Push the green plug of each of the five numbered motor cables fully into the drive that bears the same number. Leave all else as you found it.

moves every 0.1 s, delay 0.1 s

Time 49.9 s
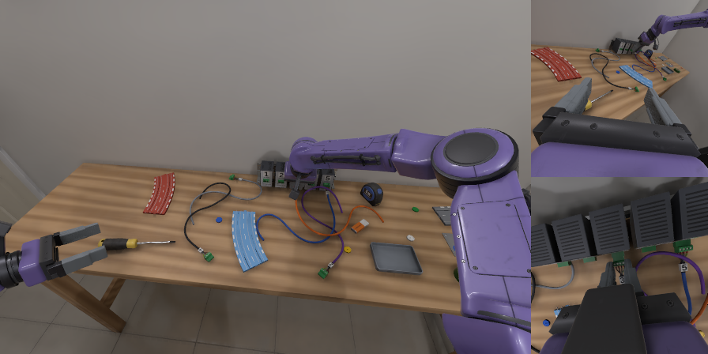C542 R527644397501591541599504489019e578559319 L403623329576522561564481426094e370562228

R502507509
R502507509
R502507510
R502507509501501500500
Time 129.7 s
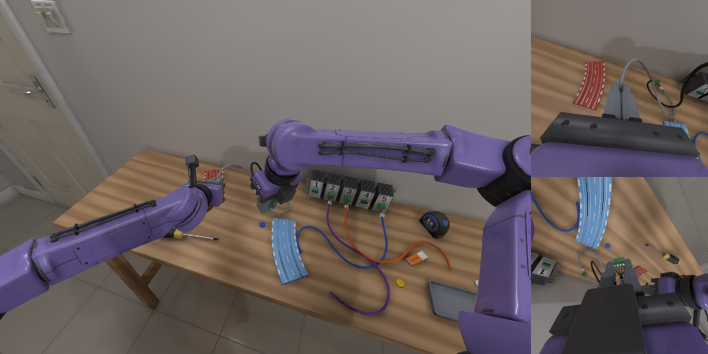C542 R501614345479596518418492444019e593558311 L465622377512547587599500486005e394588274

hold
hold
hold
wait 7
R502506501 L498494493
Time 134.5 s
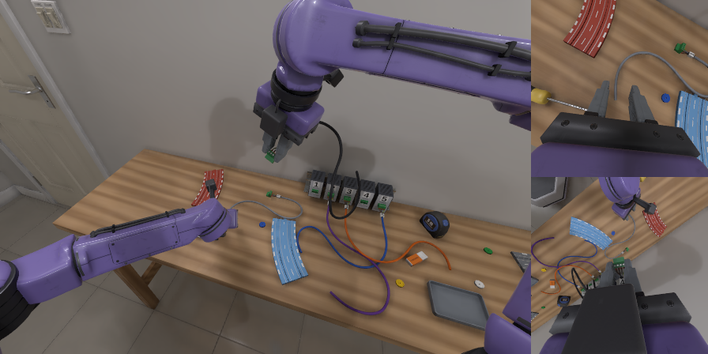C542 R504570341483594528426469560019e590531294 L467644360499578563600500502036e397586277

L445475479502506500500
L441478481503507500507
L441478481503507500500
L440479480503507500507
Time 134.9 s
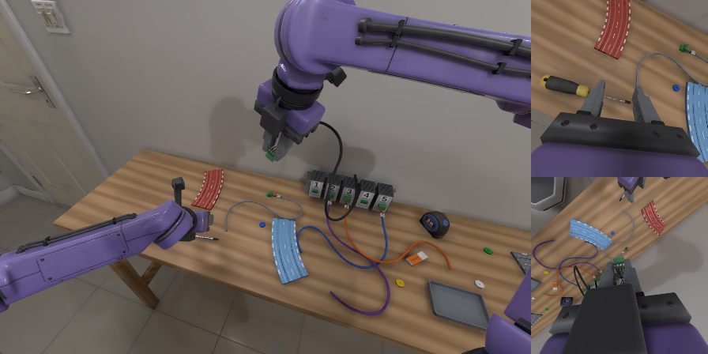C542 R504569341483594528428469561019e590531294 L449635352504576565600500494049e381583261

L441478480503507500500
L441478481503507500507
L442478481503507500500e477499441
L443479482503506499504
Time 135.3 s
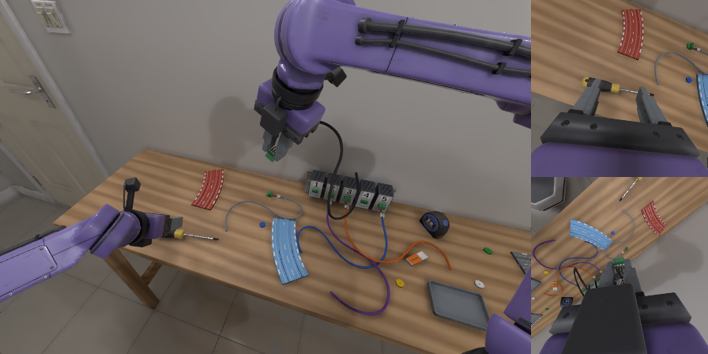C542 R504569341483594528427469561019e590531294 L429628345509573567599500486063e371581241

L448481483503506499500
L454483486502505499503
L464487489502504500500
L473490492501503500500
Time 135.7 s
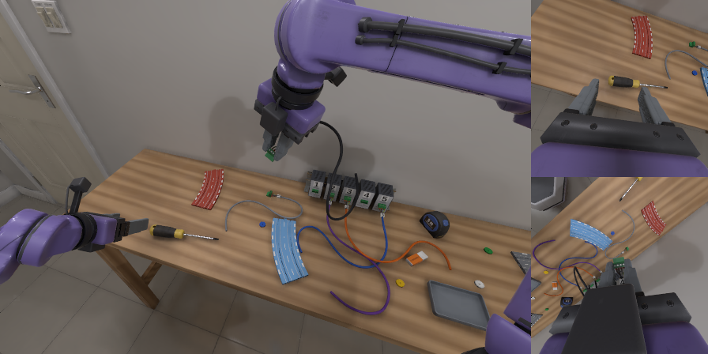C542 R504569341483594528427469561019e590531294 L412622340515571569598500479070e368580225

R500500500 L484495495
hold
hold
hold
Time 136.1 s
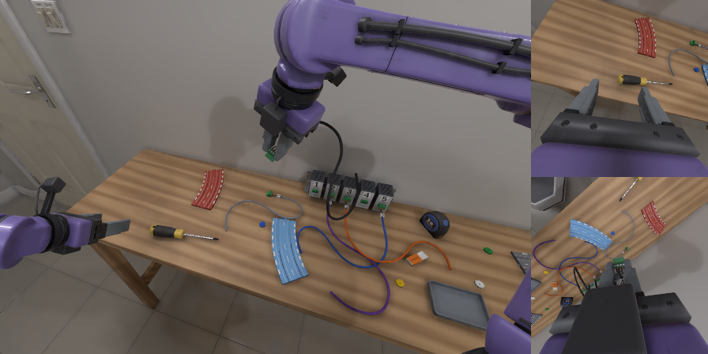C542 R504569341483594528427469561019e590531294 L406620338516570569597500477070e367580222

hold
hold
R500501498501505500500
R499503496501511500500
R498505493500517499500
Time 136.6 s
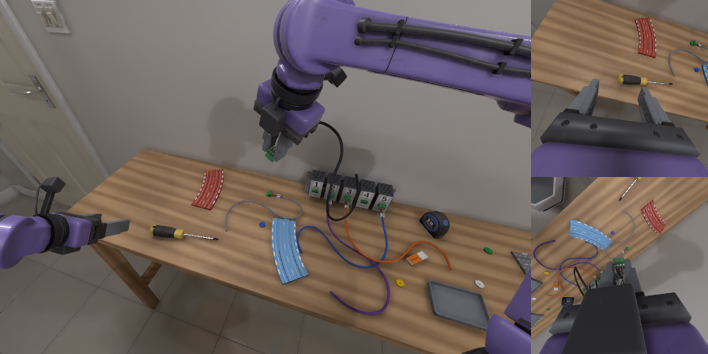C542 R504569341484594530431468565019e590530293 L406620338516571569597500477070e367580222

R498506491500521499500
R498507490500523500500
R498507490500524500500e488488491
R499507489500524500500e488492497
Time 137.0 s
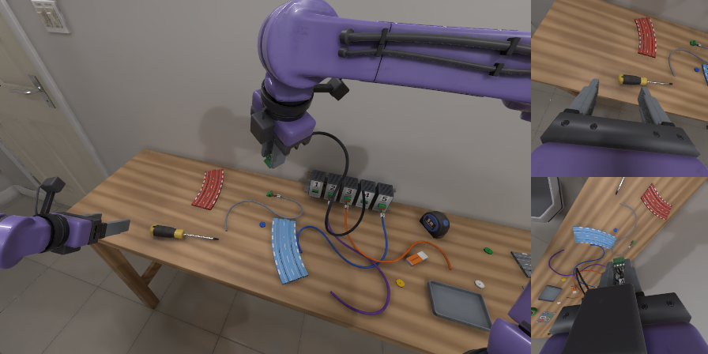C542 R504572338493594533450468580019e586525289 L406620338516571569597500477070e367580222

R498507489500524500500e487493498
R498507490500524500500e487492498
R498507490500524500500e486493499
R498507489500524500500e485492497
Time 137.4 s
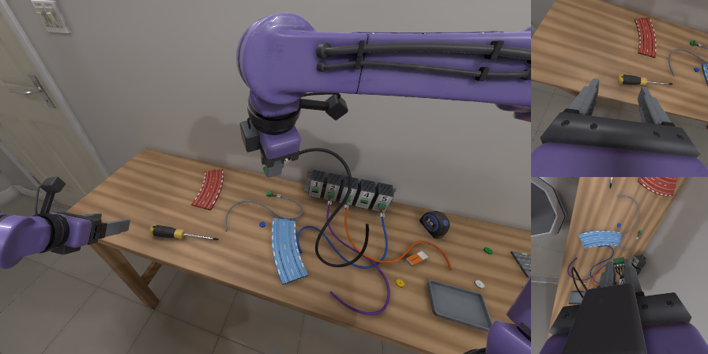C542 R503574334502594534474468591019e581523289 L406620338516571569597500477070e367580222

R498508488500524500500e485494498
R498508488500524500500e484494498
R498507489499524500500e483493496 L500499500
R498507489499524500500e483492495
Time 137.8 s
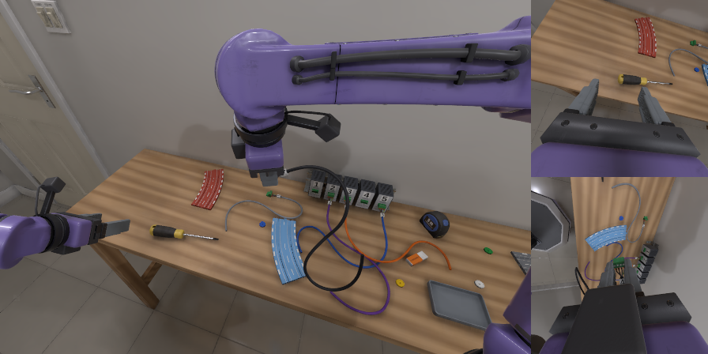C542 R502577330511594532501468595019e576521288 L406620338516571569597500477070e367580222

R498507489500524500500e484495498
R498507488500524500500e484495497
R498507488500524500500e484494496
R500507490499524500500e486496498
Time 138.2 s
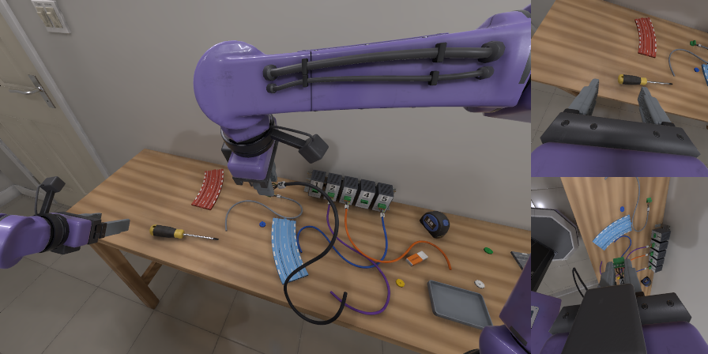C542 R501579326520594527528468590019e570519286 L406620338516571569597500477070e367580222

R502507491499524501500e490498500
R506507495499523502500e496499499
R511506500499523504500e502500498
R517505505498523505500e513505504
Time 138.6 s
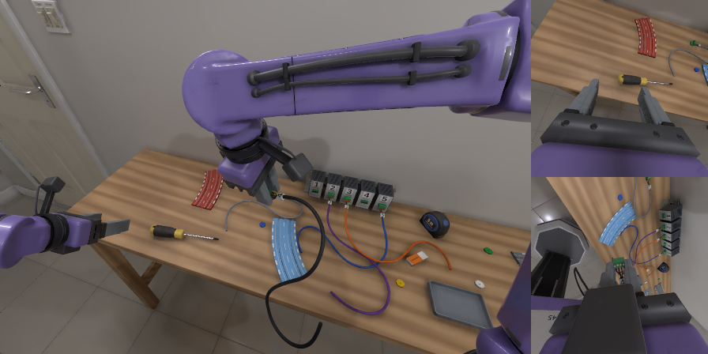C542 R503582324524595520553470579019e568518286 L406620338516571569597500477070e367580222

R522504510498523507500e522509507
R527505514499523508500e528510506
R529505517499522509500
R530504518500522509500e531510501
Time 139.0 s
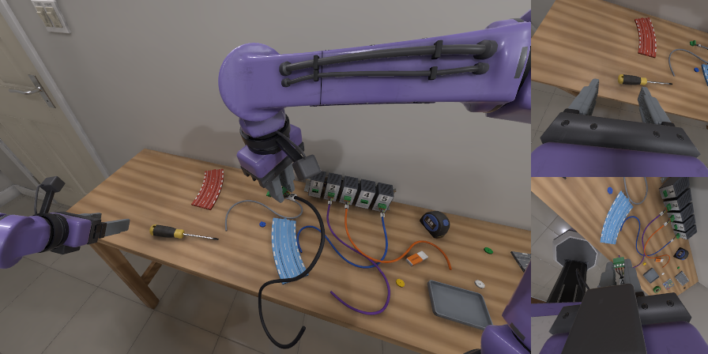C542 R511583329520597512575477562019e577521288 L406619338516571569597500477070e367580222

R530503518501522509500e533515504
R530502518502522509500e533516503
R530503518502522508500e534519503
R529503519502522508500e533520502
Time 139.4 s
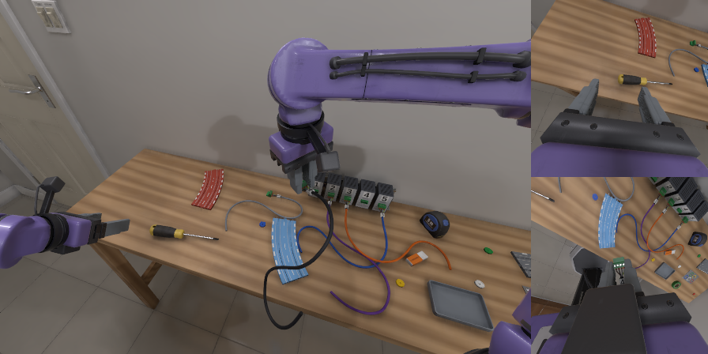C542 R521584335512599510590485540019e588526289 L406620338516571569597500477070e367580222

R529503519503523508500e531520501
R529503519504523508500e531522501
R529503519505522508500e530523499
R529503519505522507500e529526500
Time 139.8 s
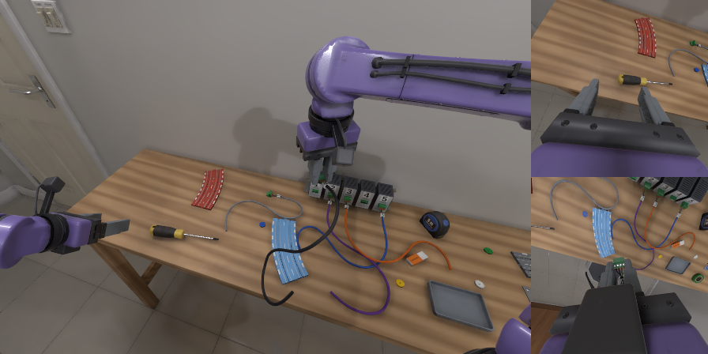C542 R531586341505599512599493514019e599534289 L406620338516571569597500477070e367580222

R529503519505522507500e527526499
R529503520506522507500e526528500
R529502520506522506500e524526498
R529502520507523506500e521525496
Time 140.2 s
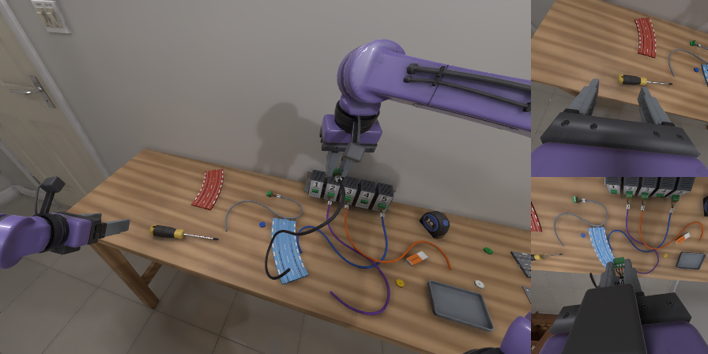C542 R541587348500598517599502488019e608543289 L406620338516571569597500477070e367580222

R529502519507523505500e519525496
R529502519508523505500e517522495
R530503520508522504500e515520495
R532507520508522503500e515523496
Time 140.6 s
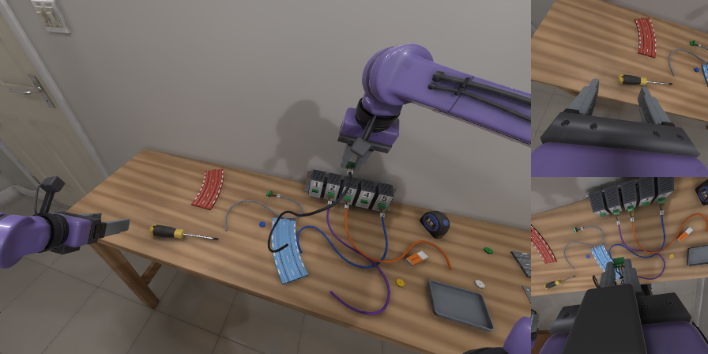C542 R551587355500597526592510462019e614551287 L406619338516571569597500477070e367580222

R534515520509521502500e515527496
R534530518509516499500e517533495
R532546514508509496500
R527558509506500493500
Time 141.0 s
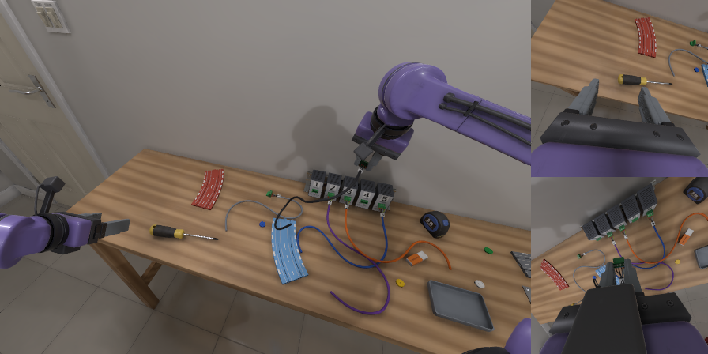C542 R562596361506594535583515446019e619561286 L406620338516571569597500477070e367580222

R522565504504494491500
R518567501503490490500
R516568500503488490500
R515567500504488491500
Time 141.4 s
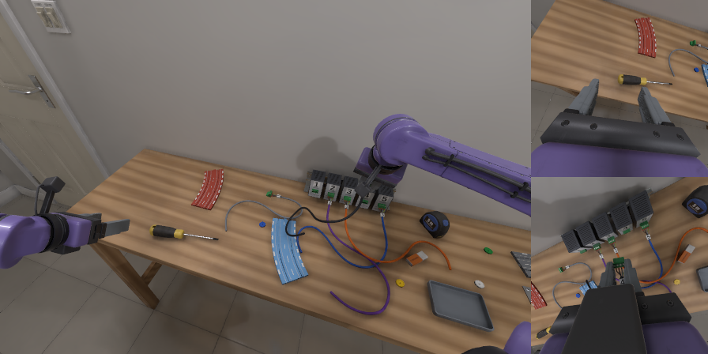C542 R570618363513591540588508454019e623572283 L406620338516571569597500477070e367580222

R515566500504488491500
R514560502504489492500
R513551505503490493500
R510535511502493496500
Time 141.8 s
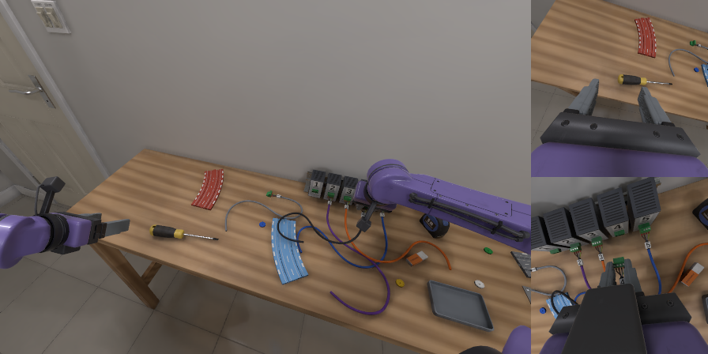C542 R575639364516588545594501465019e625579281 L406620338516571569597500477070e367580222

R508521514
R505509513
R503504508
R501501504
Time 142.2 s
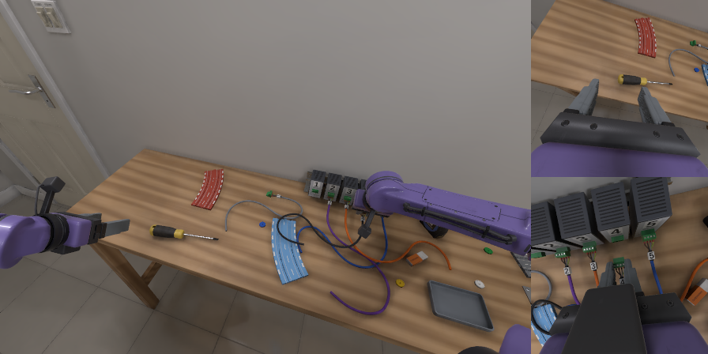C542 R577645368516587546595499468019e624577283 L406620338516571569597500477070e367580222

hold
hold
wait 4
R504500507
R508501513500501501500
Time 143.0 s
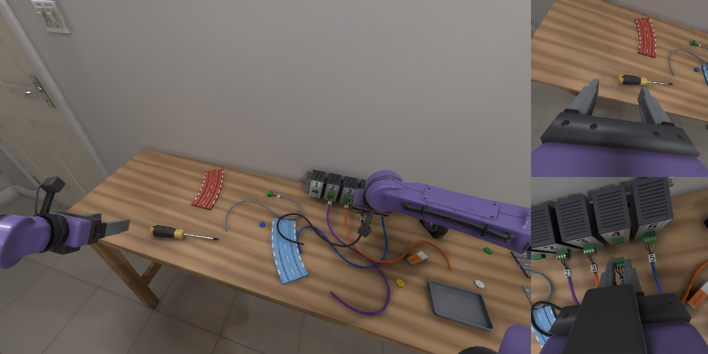C542 R577645369516587547595500468019e624577283 L406620338516571569597500477070e367580222

R509501515
R507500513
hold
R502499504
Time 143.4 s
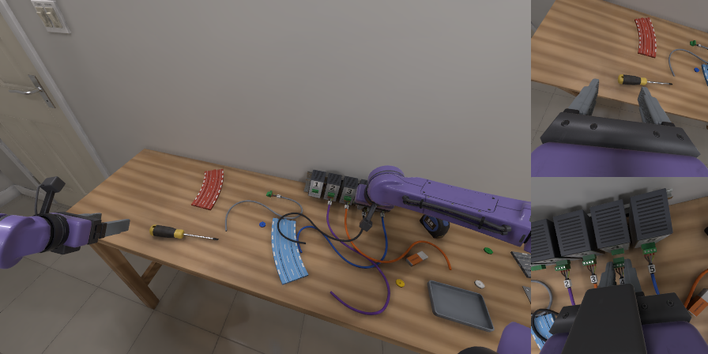C542 R580645373516587546595500468019e623575285 L406620338516571569597500477070e367580222

hold
hold
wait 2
R501501501
R501501502
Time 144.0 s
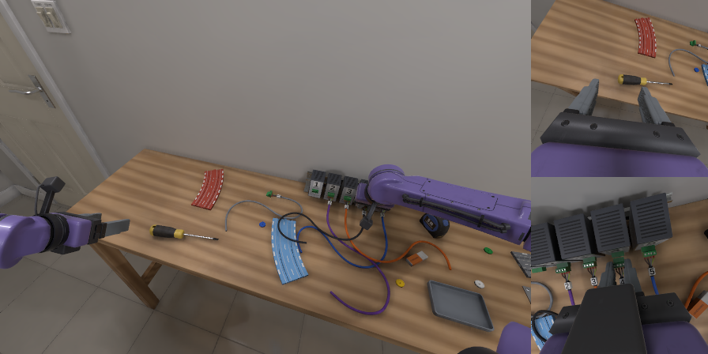C542 R580645374516587546595500468019e623575285 L406620338516571569597500477070e367580222

R501501503
R501501503
R501503504
R502504505501500500500
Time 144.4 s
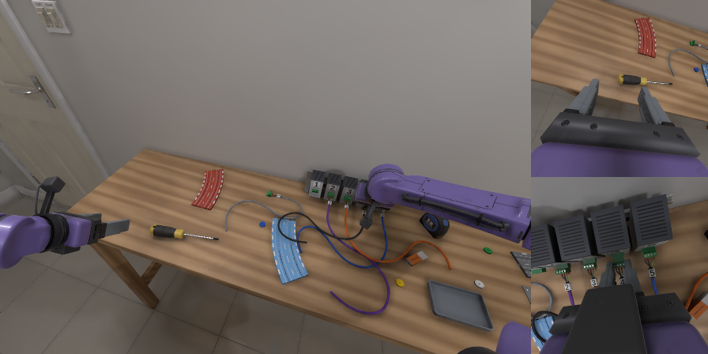C542 R580645375516587546595500468019e622575286 L406620338516570569597500477070e367580222

R502505507
R503506508
R503506508
R503507508
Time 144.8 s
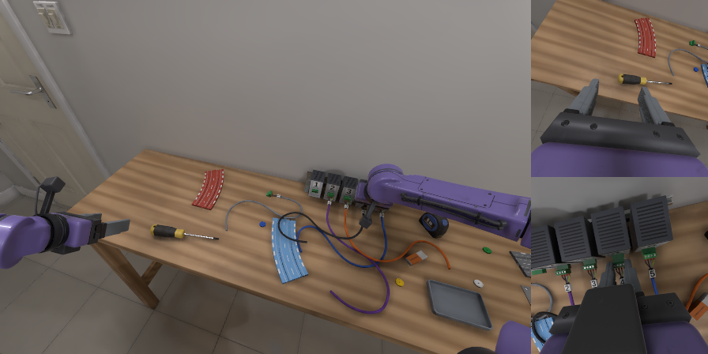C542 R581645376516587547595500468019e622574288 L406619339516570569597500477070e368580223

R503507509
hold
hold
R503507508
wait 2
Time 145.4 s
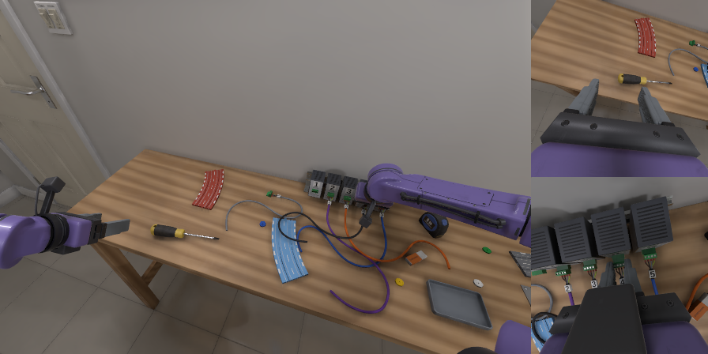C542 R581645376516587547595500467019e622574288 L406619339516570569597500477070e368580223

R501503504
R500500501501500500510
R500500500501500500506
hold
R499499498
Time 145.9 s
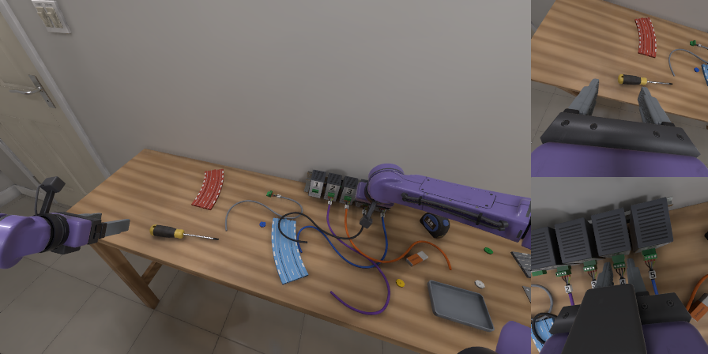C542 R580645375516587547594500467025e622574285 L406620338516571569597500477070e367580221

R499499497499500500500
R497504492493499502500
R496508488487498504500
R496508488488498504500
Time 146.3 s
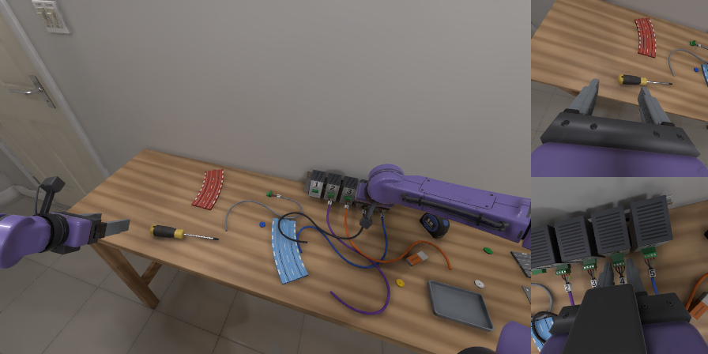C542 R580646373515589544595500468025e622574286 L406619338516571569597500477070e367580222

hold
R499502496
hold
hold
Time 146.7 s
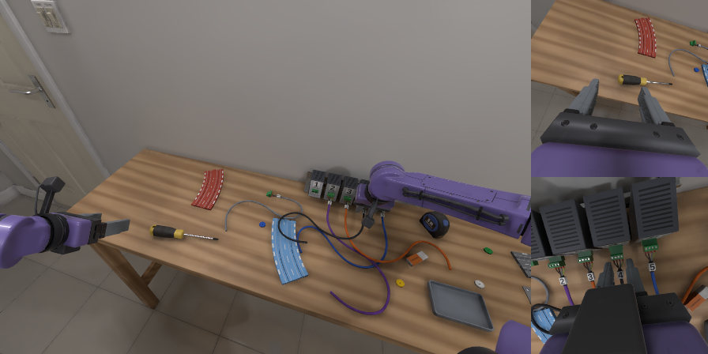C542 R579648371512592536595500469025e622574287 L406620338516571569597500477070e367580222

hold
hold
R500500500500500500489
hold
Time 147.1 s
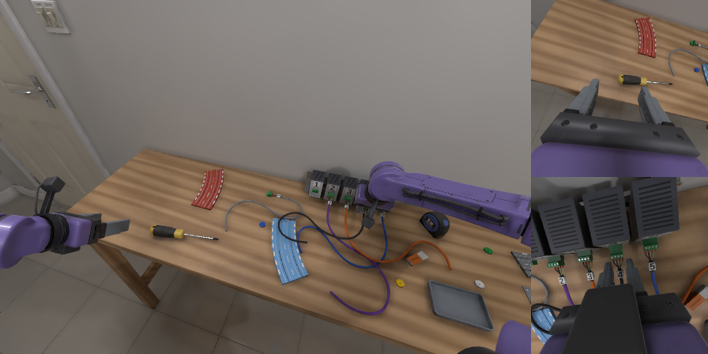C542 R579648371512592536595500469017e622574287 L406620338516571569597500477070e367580222

R500500501
R501499503
R501499507500501500496
R502500510
R504501512501500499500
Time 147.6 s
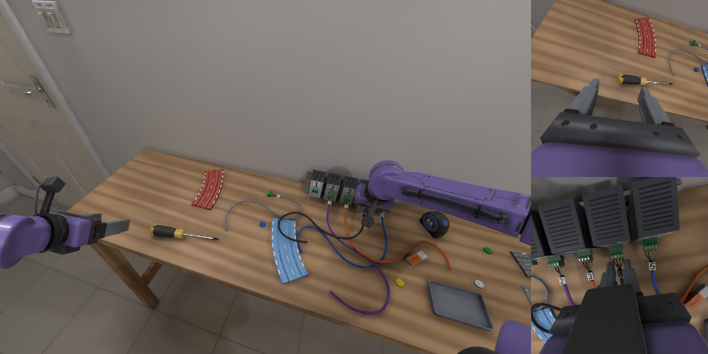C542 R579648372512593535595500468017e621573289 L406619338516570569597500477070e367580223

R505502514502500499500
R505503515503500499504
R505503516
R506503517
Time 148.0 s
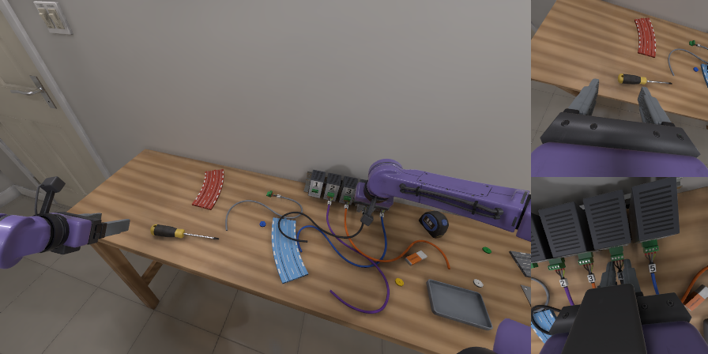C542 R580648374512593535595500468017e620572291 L406619339516570569597500477070e368580224

R505503515
hold
hold
hold
R502501508501500500500
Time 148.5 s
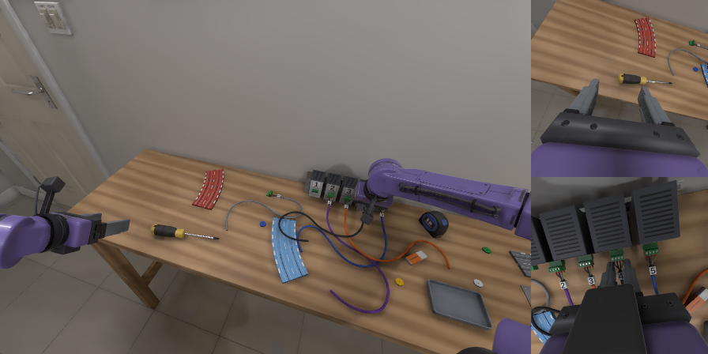C542 R580648374512593535595499469017e620571291 L406619339516570569597500477070e368580224

R501500503500500500500
R500500500
R499499498
R498499498
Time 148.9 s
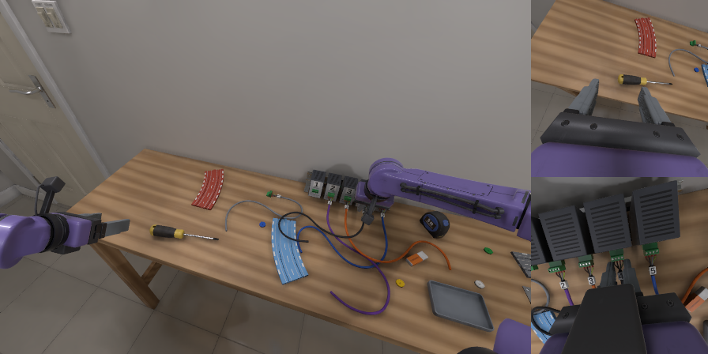C542 R580648372512593535595499469017e620572288 L406620338516571569597500477070e367580222

hold
R499499499
R499500500500500500510
R499500500500500500509
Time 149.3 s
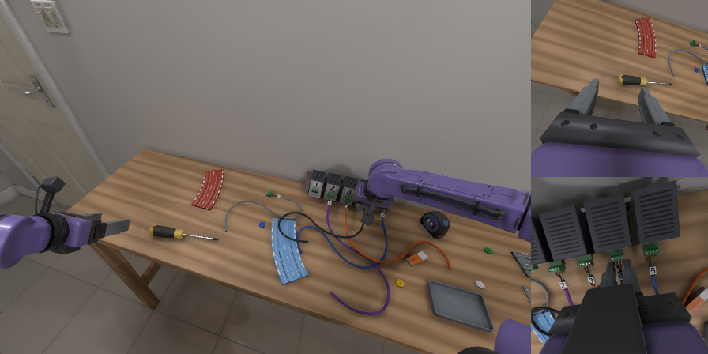C542 R580648372512593535595499469027e620572288 L406620338516571569597500477070e367580222

R499498499500500500505
R499492495
R497483490500500500505
R496477487
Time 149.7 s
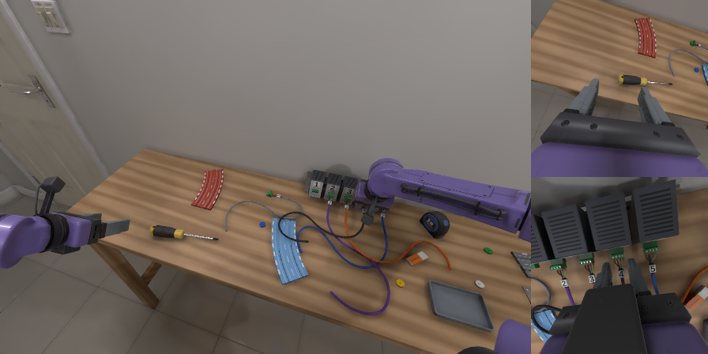C542 R579645371512593535595499469037e621572287 L406620338516571569597500477070e367580222

R495475486500500500503
R496479488
R497484491
R498491495
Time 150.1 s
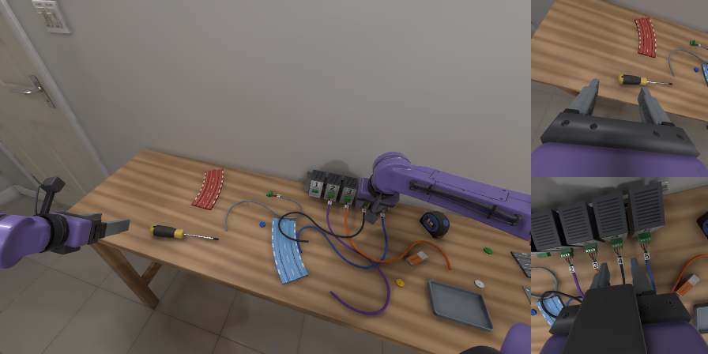C542 R578638367512593535595500469040e624575283 L406620338516571569597500477070e367580222

R499495497
hold
hold
hold
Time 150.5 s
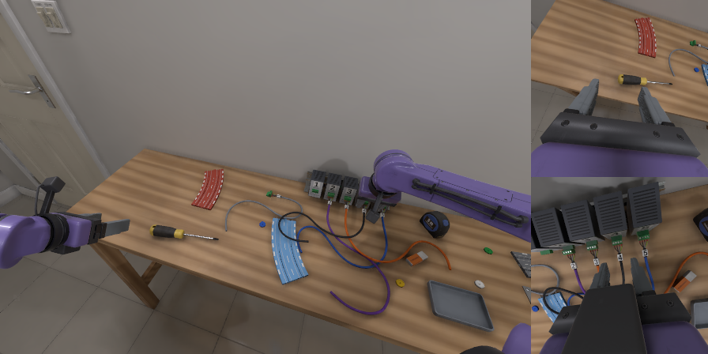C542 R577637366512593535595499469040e624575283 L406620338516571569597500477070e367580222

R492497501500495500500
R483493502501490500500
R474490503501484500500
R469489504501480499500
R468492506500478498500
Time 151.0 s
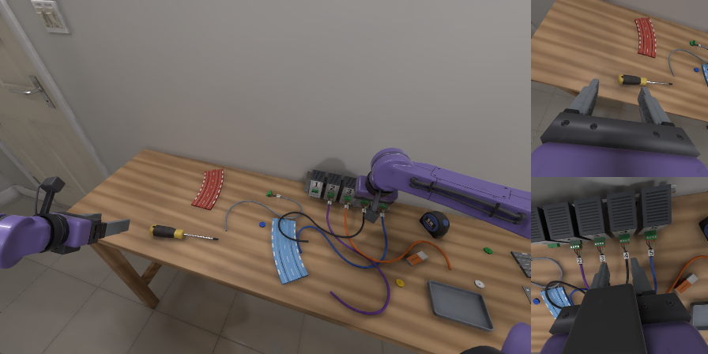C542 R572634367508593537598499481040e622572285 L406620338516571569597500477070e367580222

R468494508500477497500
R470497510499477497500
R472498511499477496500
R473500512499477496500
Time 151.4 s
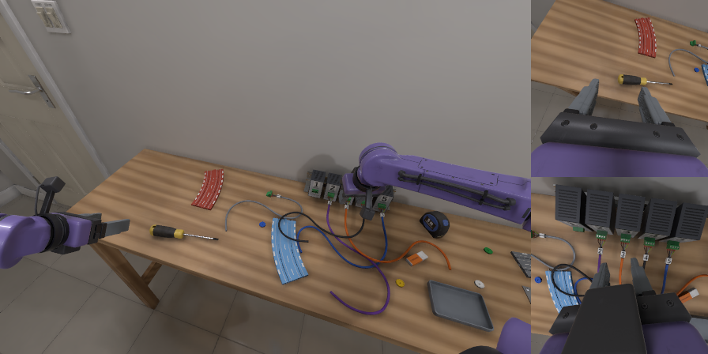C542 R561633369501593538600496507040e617565291 L406620338516571569597500478070e367580222

R473499512500477496500
R473500512501477496500e485494517
R472500512501477497500
R472500512501477499500
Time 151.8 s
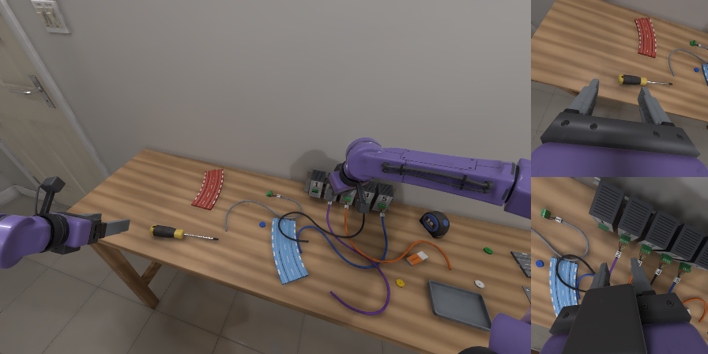C542 R552633374496593537594490534040e612562297 L406620338516571569597500478070e367580222

R472499512502477500500
R472499512502477502500
R471499511502477503500
R472499511502477504500
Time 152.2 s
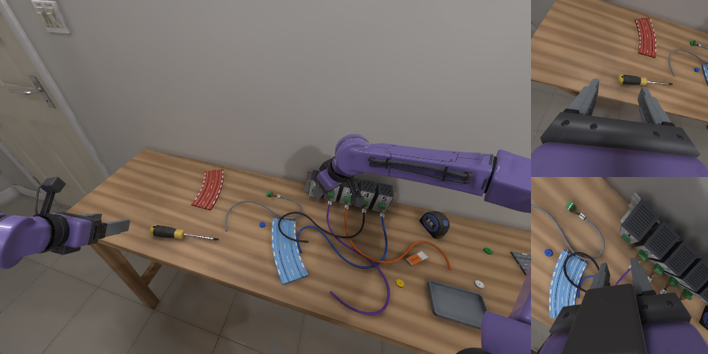C542 R542633378486592536581490558040e607562302 L406620338516571569597500478070e367580222

R471499511502477505500
R472499511501477506500
R472499510500478507500
R472499510499478508500
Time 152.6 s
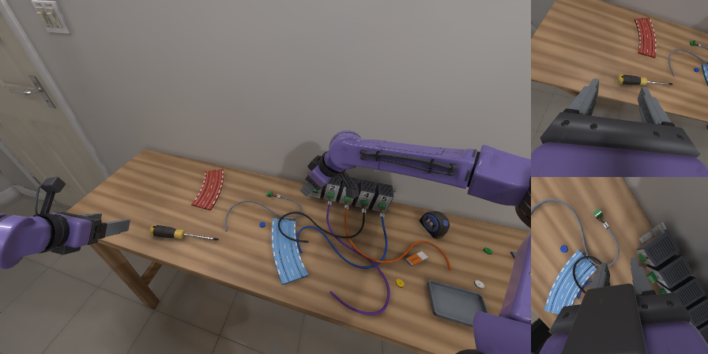C542 R532632382472591531563493578040e603563306 L406620338516571569597500478070e367580222

R472501510499478508500
R469509514499479507500e478518520
R466518518499480506497e470522524
R466528521499484504500e464524525
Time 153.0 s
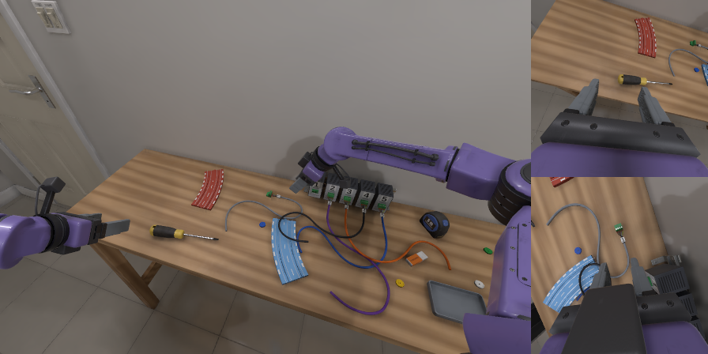C542 R522634386457588521542499591038e596568312 L406620338516571569597500478070e367580222

R469532521500489503500e463523523
R476529518501494502500e470522517
R483522513501496501500e477516511
R491513508
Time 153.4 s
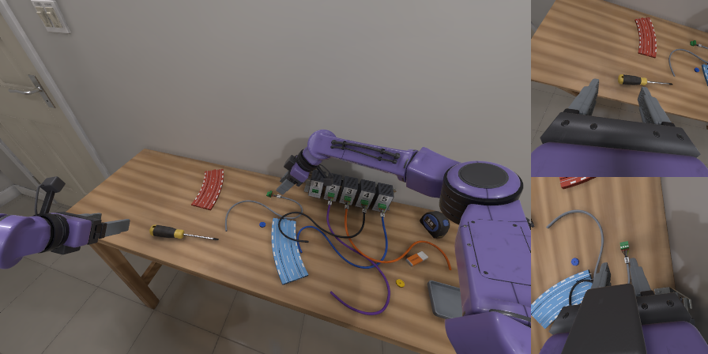C542 R512643392452587514529501596037e585576319 L406620338516571569597500478070e367580222

R496507504
R498503502
hold
hold
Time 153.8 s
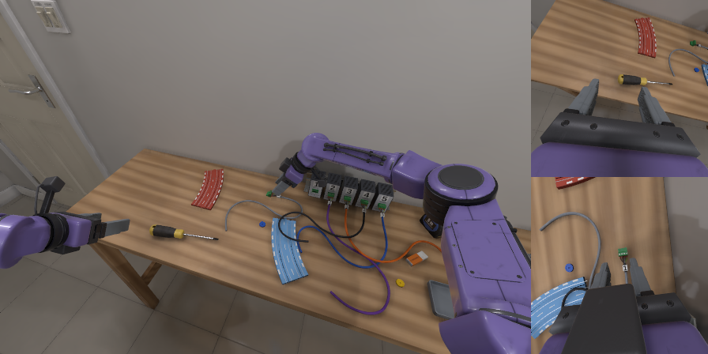C542 R510646394452587513528500596037e583577320 L406619338516571569597500477070e367580222

hold
R496511505500501500494
R492522509501502500493
R488528510
R489525508
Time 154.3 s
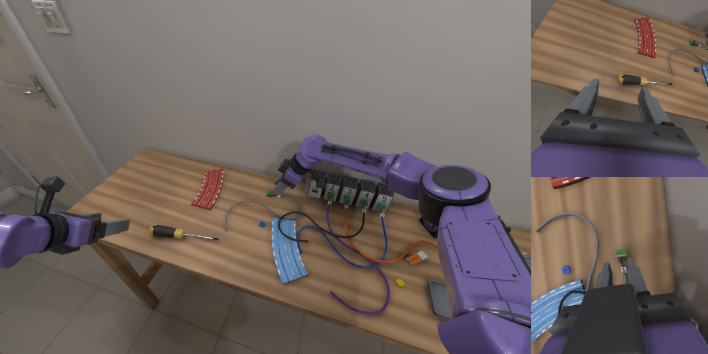C542 R508650396452587514529500596030e579580321 L406619338516571569597500477070e367580222

R492516504500501500500
R496508501
hold
R499501500
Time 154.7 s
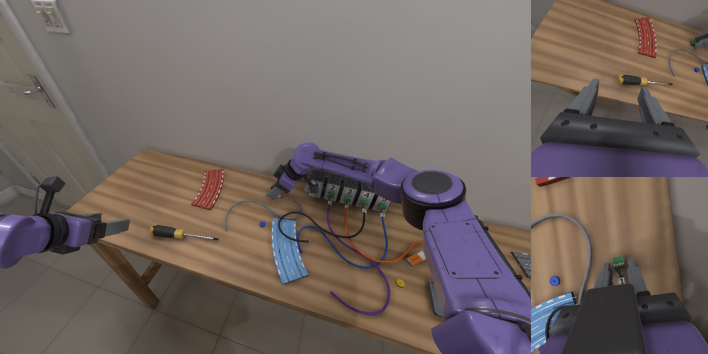C542 R506656397452587515530500595030e576582322 L406619338516571569597500477070e367580222

hold
R500500500500500500470
hold
hold
